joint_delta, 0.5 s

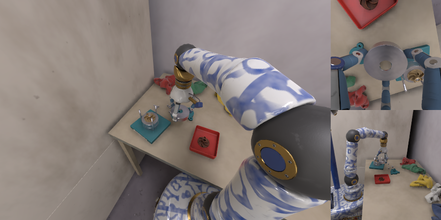R joints -15 2 10 101 -1 77 -79, 399 153 140, 1 0 -100, -24 97 -1, 79, tips 0 -49 146, 41 24 146, -40 23 146. Torso joints 350. Base. Camera 19 163 554, 67 10 -73, 15 -99 0

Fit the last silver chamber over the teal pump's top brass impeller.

R428572557380482551629485t500517497i478487494m521488494
